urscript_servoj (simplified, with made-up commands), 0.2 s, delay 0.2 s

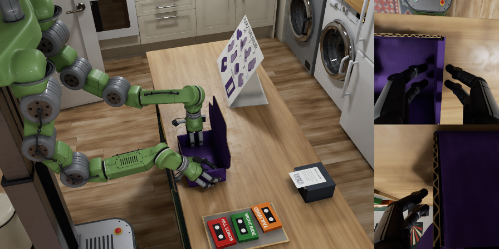R joints 1 -18 32 82 19 -56 -79, 604 -177 908, 75 3 -67, -3 100 1, 33, tips 19 -24 146, 18 24 146, -18 24 146, -18 -24 147. L joints -20 23 28 46 38 -122 -28, 576 49 904, 0 6 -100, -1 100 6, 34, tips 18 25 146, 18 -25 147, -18 -25 147, -18 25 147. Torso joints 800. Base. Camera 366 -1218 2112, 11 75 -66, 98 -19 -5
right: servoj([0.0146, -0.3070, 0.5652, 1.4243, 0.3303, -0.9799, -1.3724])
right: rq_move(189)
right: set_thumb([0.019, -0.024, 0.146])
right: set_index([0.018, 0.024, 0.146])
right: set_middle([-0.018, 0.024, 0.146])
right: set_ring([-0.018, -0.024, 0.147])
left: servoj([-0.3576, 0.4025, 0.4848, 0.8044, 0.6557, -2.1264, -0.4854])
left: rq_move(186)
left: set_thumb([0.018, 0.025, 0.146])
left: set_index([0.018, -0.025, 0.147])
left: set_middle([-0.018, -0.025, 0.147])
left: set_ring([-0.018, 0.025, 0.147])
set_torso([0.800])
set_base([0.000, 0.000, 0.0000])

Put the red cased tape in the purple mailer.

right: servoj([-0.0029, -0.2382, 0.6949, 1.4505, 0.4898, -1.5861, -1.0932])
right: rq_move(173)
right: set_thumb([0.019, -0.028, 0.146])
right: set_index([0.018, 0.028, 0.146])
right: set_middle([-0.018, 0.028, 0.146])
right: set_ring([-0.018, -0.029, 0.147])
left: servoj([-0.3111, 0.3114, 0.6368, 0.9359, 0.9110, -2.4201, -0.3349])
left: rq_move(176)
left: set_thumb([0.018, 0.027, 0.146])
left: set_index([0.018, -0.027, 0.147])
left: set_middle([-0.018, -0.027, 0.147])
left: set_ring([-0.018, 0.028, 0.147])
set_torso([0.803])
set_base([0.000, 0.000, -0.0002])
